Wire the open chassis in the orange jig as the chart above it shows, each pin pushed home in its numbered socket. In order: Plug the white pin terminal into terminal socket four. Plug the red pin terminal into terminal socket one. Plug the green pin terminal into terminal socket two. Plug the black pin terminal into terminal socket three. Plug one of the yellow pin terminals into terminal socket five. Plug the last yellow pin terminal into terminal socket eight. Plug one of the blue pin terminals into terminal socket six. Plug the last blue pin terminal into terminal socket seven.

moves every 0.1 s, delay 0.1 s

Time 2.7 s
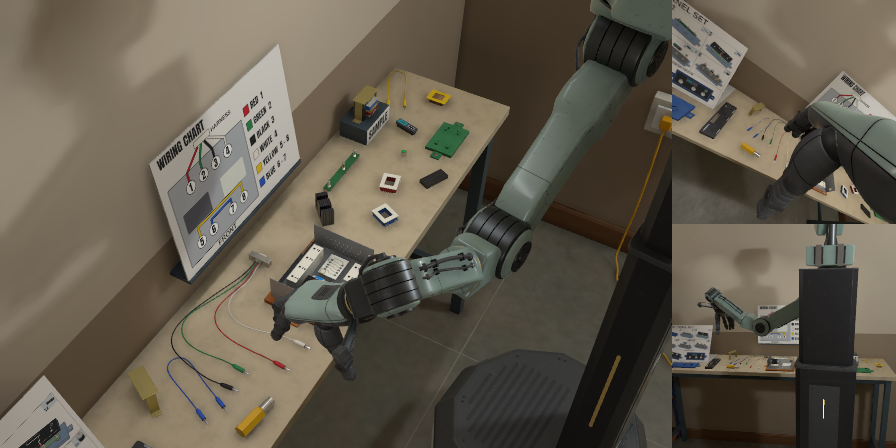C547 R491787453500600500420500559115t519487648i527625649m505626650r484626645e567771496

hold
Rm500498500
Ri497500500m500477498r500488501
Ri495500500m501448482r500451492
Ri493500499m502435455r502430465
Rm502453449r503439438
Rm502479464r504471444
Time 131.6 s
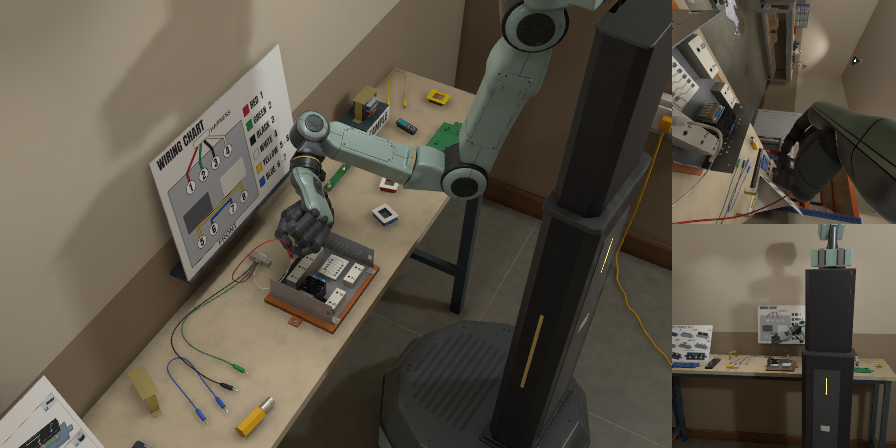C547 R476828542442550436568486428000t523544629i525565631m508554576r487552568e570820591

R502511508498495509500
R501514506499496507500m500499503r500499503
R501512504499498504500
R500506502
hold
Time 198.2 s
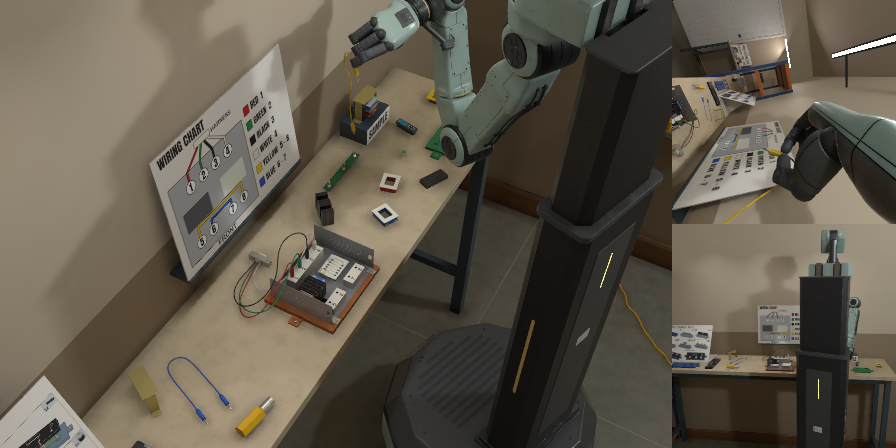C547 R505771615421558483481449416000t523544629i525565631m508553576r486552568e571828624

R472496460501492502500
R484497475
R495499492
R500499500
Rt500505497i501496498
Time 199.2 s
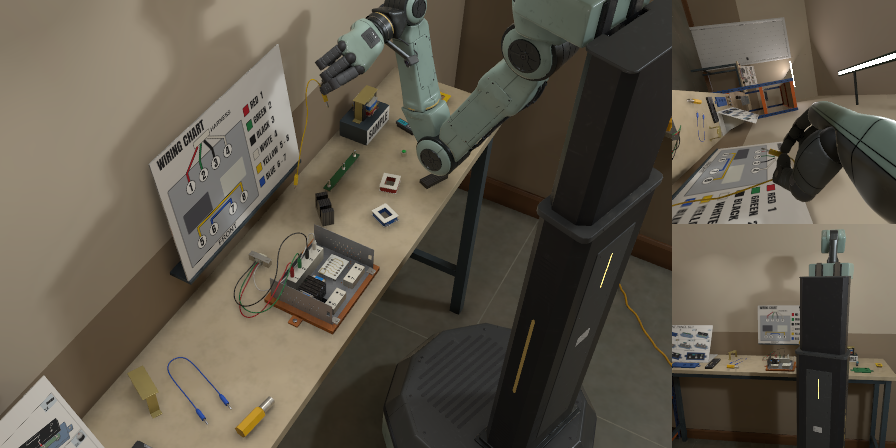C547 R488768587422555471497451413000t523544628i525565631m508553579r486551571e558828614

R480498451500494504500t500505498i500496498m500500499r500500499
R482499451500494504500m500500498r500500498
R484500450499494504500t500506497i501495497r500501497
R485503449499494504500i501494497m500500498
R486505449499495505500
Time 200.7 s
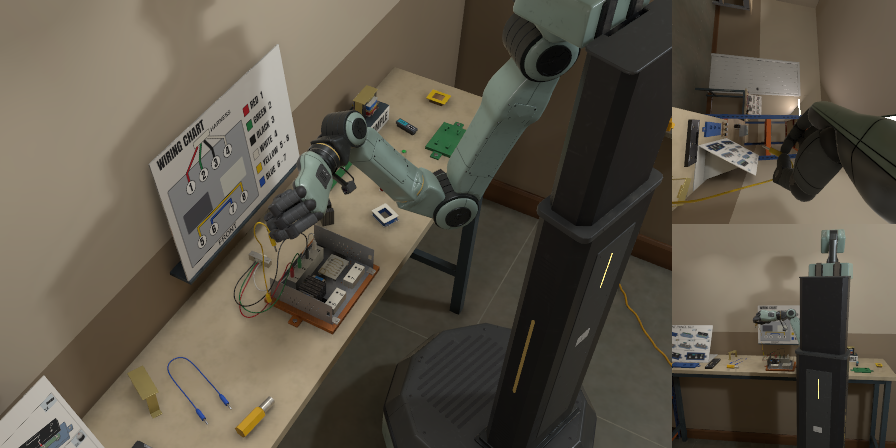C547 R470789509420540455529460413000t523544628i525565631m508553576r486552568e566833579

R502535472503499504500
R502536484502500503500
R503537497502500501500
R507535508503501500500t500505498i501495497m500501499
R512531516504503501500t500503499i501497498m500501500
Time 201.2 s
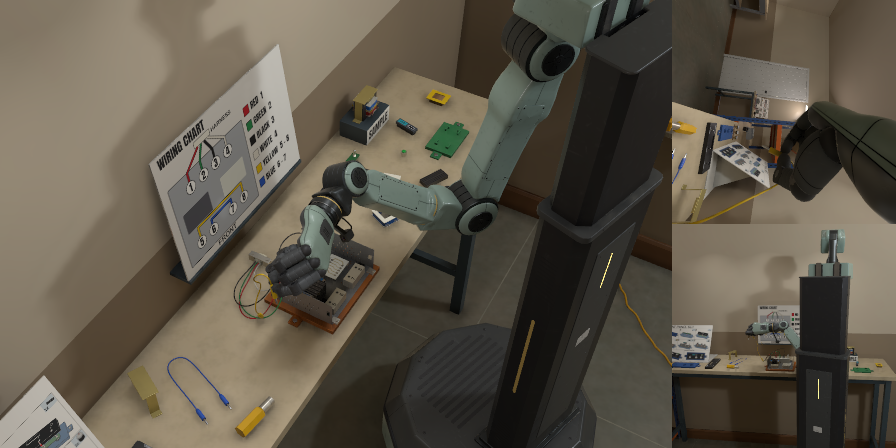C547 R471809500419538456532466412000t523544628i525565631m508553576r486552568e576836581

R519523525506504502500m500500502r500499501
R525514532507505502500m500499503r500499502
R529512537508506502500m500499503
R531514538508507502500t500504498i500496498m500500501
R530517535508507502500t501505498m500500499
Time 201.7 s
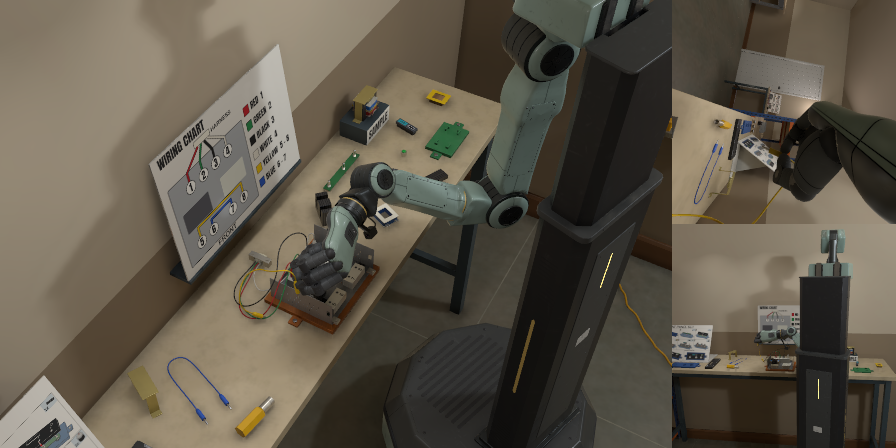C547 R484820517414539469525478406000t522544629i525565631m508553579r486551570e599838590

R527521531508507502500t501506497i501495497r500501499
R520527523508506502500m500500498r500501498
R513531515508505502500i501494497m500501498
R508528510505503501500i501495497
R505521507502501500500t500504498i500497498
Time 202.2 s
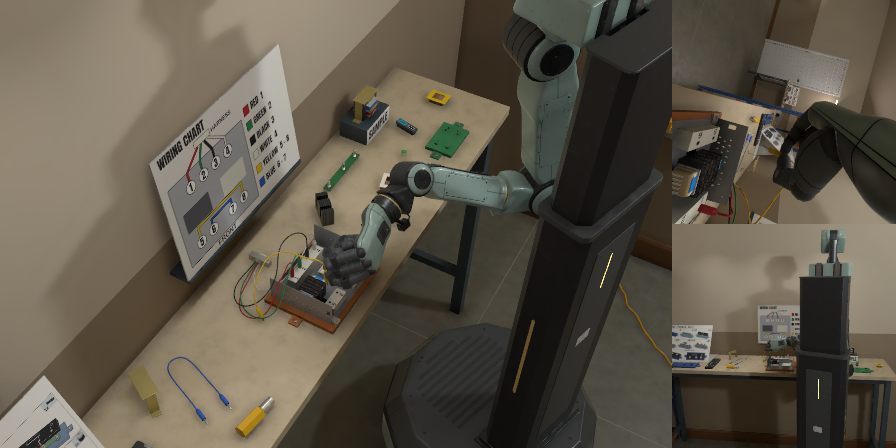C547 R495833530410539483515493401000t523544629i525565631m508554576r486552568e618835596

R503511503501501500500t500503498m500499502r500499501
R501504501m500499503r500499503
Rm500499503
Rm500500503
hold
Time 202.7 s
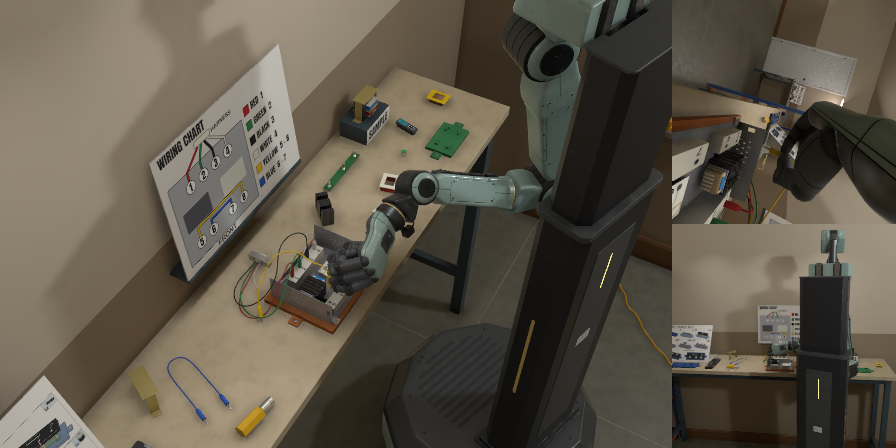C547 R496838532409539485514494401000t522544628i525565631m508553579r486551570e620835597

hold
hold
R500505500501499504500
R500511500502498507500
R501514500502499509500
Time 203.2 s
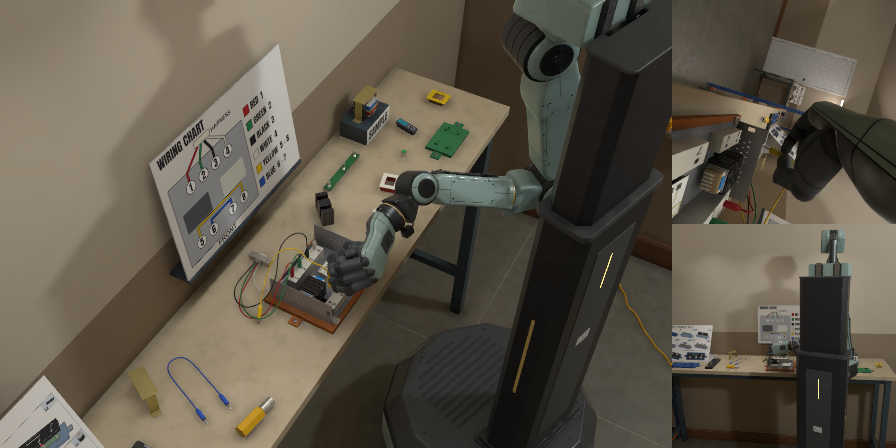C547 R496839531408536484515496401000t522544628i525565631m508553580r486551571e622834597

R501516500501499509500
R501517500
R500515501
R499511500
R500507500
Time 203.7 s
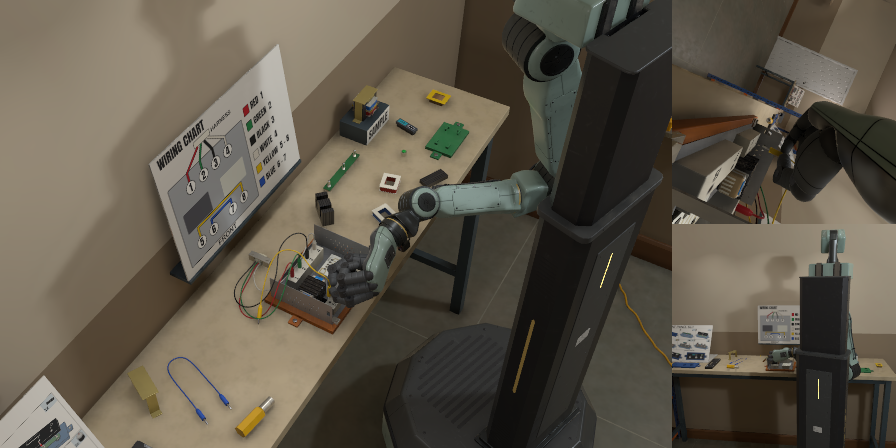C547 R496847532405528484517499401000t522544628i525565631m508553580r486551571e625833598

R500505500
R500505500
R500503500
hold
R500502500t502504498i501496498m500500499
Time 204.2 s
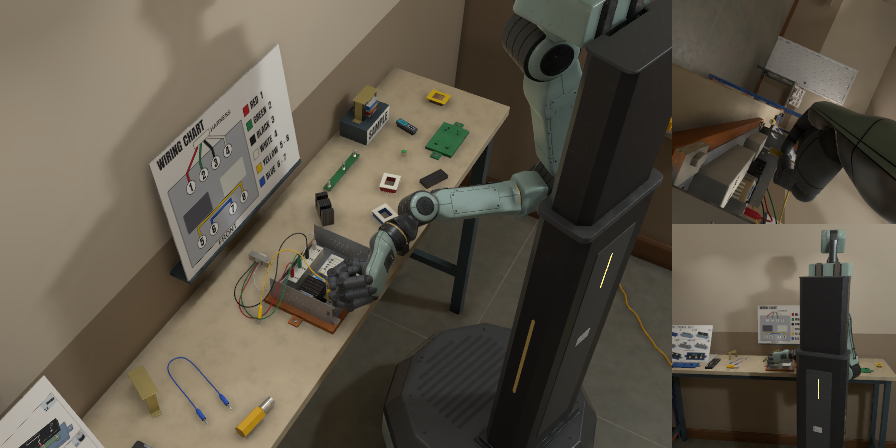C547 R496849532405528484517498401000t522544628i525565631m508553580r486551571e625833598

Rt502505498i501495497m500500498r500500499
Rt502506498m500500497r500501498
Ri501494497m500501497r500501497
Rt501507497
hold
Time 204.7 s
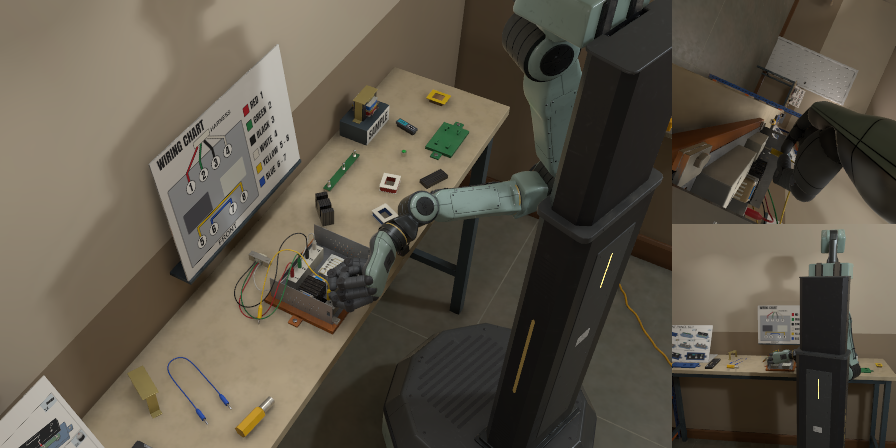C547 R496849532405528484517498401000t522544629i525565631m508554577r486552568e625833598

Rm500500499
hold
R500500500
R500498500
R500497500t502506497
R502497501t502504498i501496498
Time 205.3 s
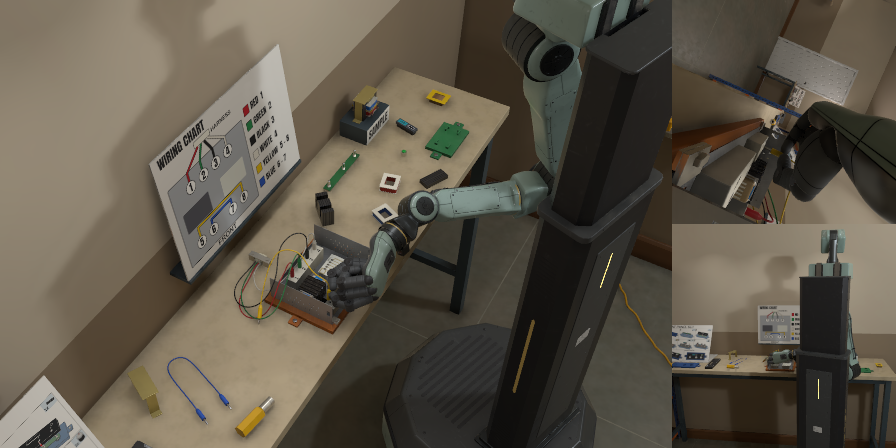C547 R496849532405528484517498401000t522544629i525565631m508554576r486552568e625833598

R503498502t501503498i501497498m500499502r500499502
R503500502m500499503
R501502501m500499503r500499503
R500504500m500500503
R499505500500500501500
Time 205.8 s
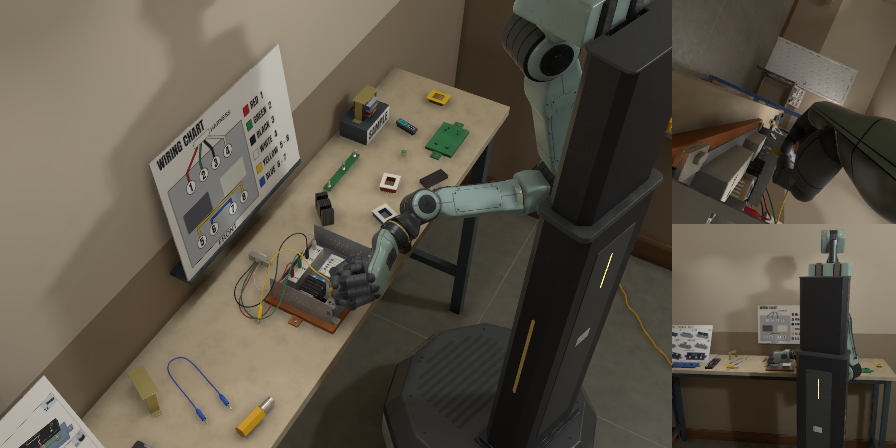C547 R497849532405528484517498401000t523543629i525565631m508553579r486550570e626833599

hold
Rt501504498i500496498
Rt501505498m500500499
Ri501495498m500500498r500501498
R500501500t502506497i501495497m500500497
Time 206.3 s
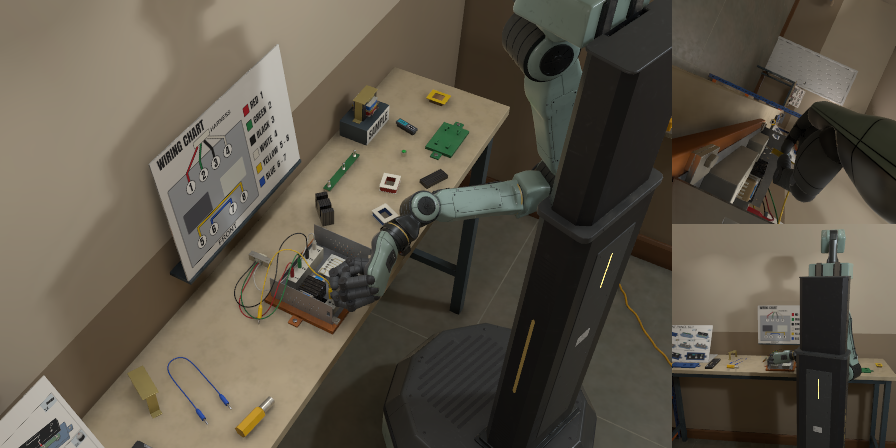C547 R497850532405527484517499401000t522543629i525565631m508553580r486550571e626833599

Rt502507497i501494497m500501497r500501497
hold
Rm500501498
hold
hold
R500499499
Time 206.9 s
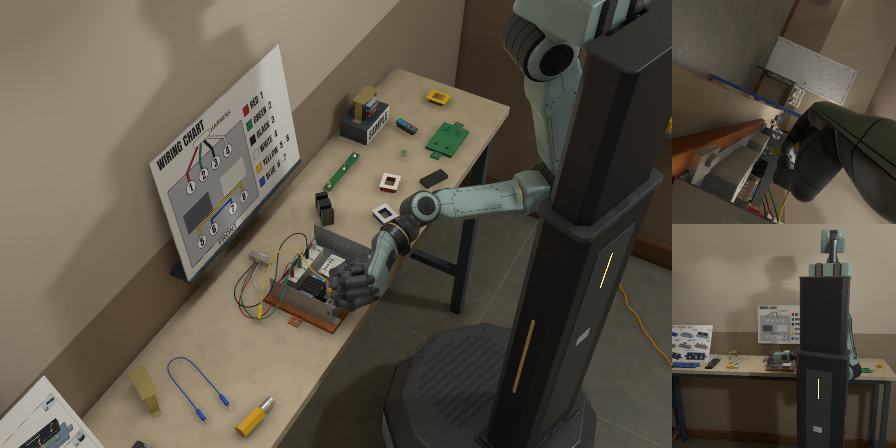C547 R497850532405527484517499401000t522543629i525565631m508554576r486552568e626833599

R500496500
R499496501t502506497
Rt502504498i501496498
R499500501t501504499m500499502r500499502
Ri501497498m500499503r500499503
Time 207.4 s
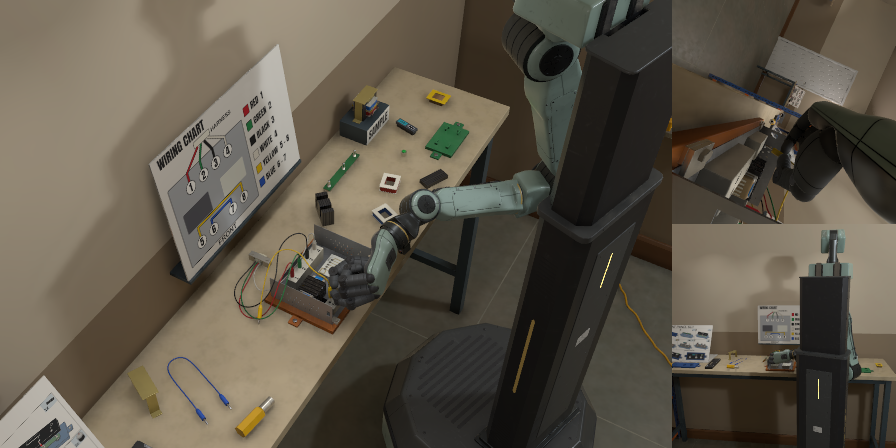C547 R497849533405527483517499401000t523543629i525565631m508554576r486551568e626833598

Rm500499504
hold
hold
hold
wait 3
R499500501
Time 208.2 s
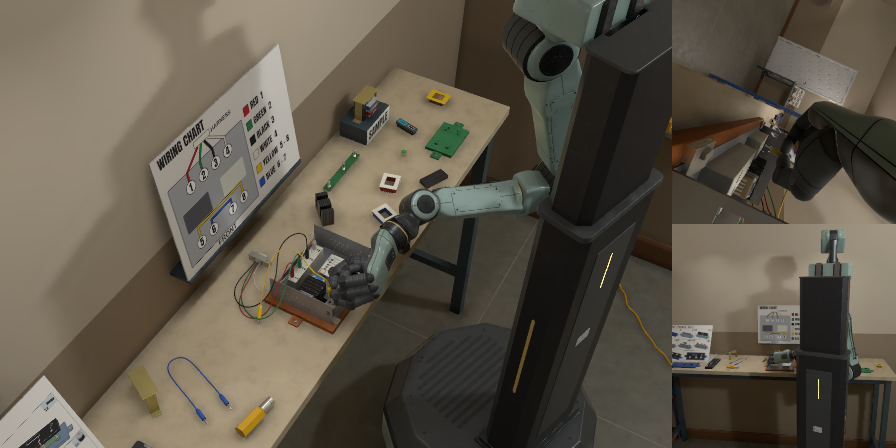C547 R497849533405527484517499401000t523544629i525565631m508553580r486551571e626833598

R498500501
hold
R500501500
R501503500
R501505500
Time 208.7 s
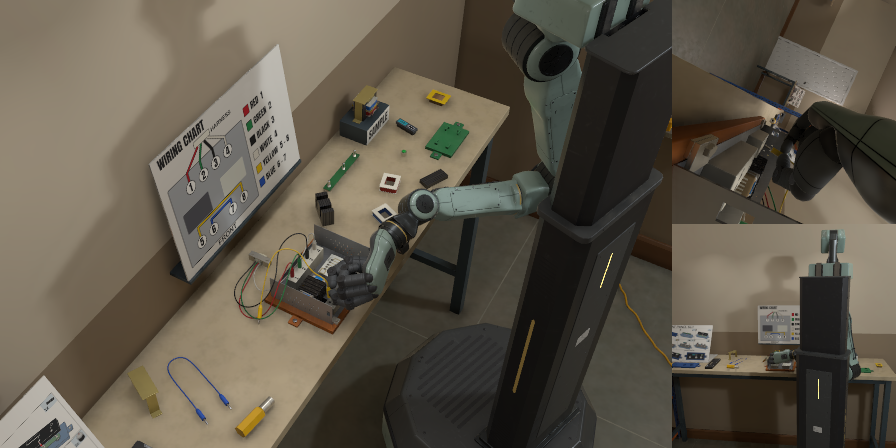C547 R496849533405527484517499401000t523544629i525565631m508553580r486551571e626833598

hold
Rt501504498i500496498r500500501
Rt501505497r500499500
Ri501495497m500500498r500500499
Rr500501498
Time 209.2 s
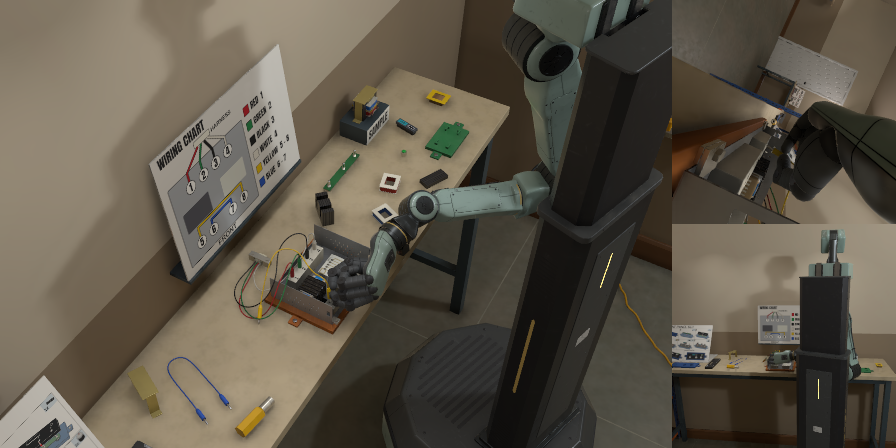C547 R496850533405527484517499401000t522544629i525566632m508553579r486550570e626833598

Rt501503498i500496498m500500499r500501499
Ri500496498m500500501r500500501
Rm500500502
Rt501504498
hold
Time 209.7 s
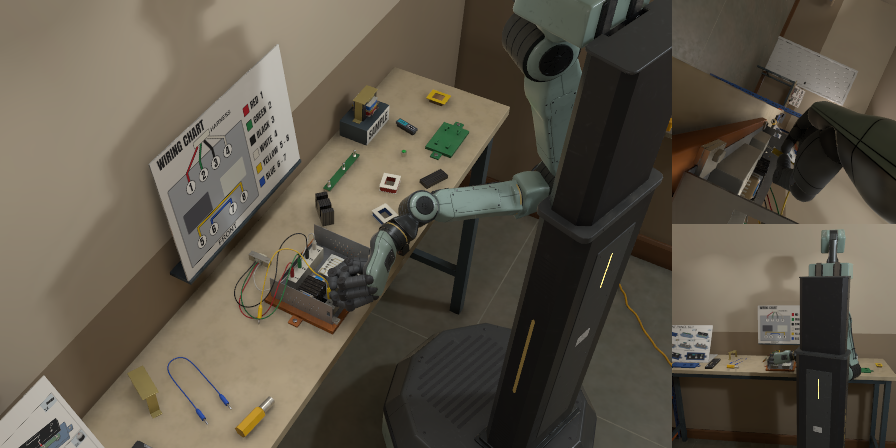C547 R496850533405527484517499401000t523543629i525566631m508553580r486551571e626833598

R500500500501500500500
R500500499504500501500
R500500497508500502500
R501501497509500503500
R501501497508500503500
R501502498505500502500m500500501r500499501
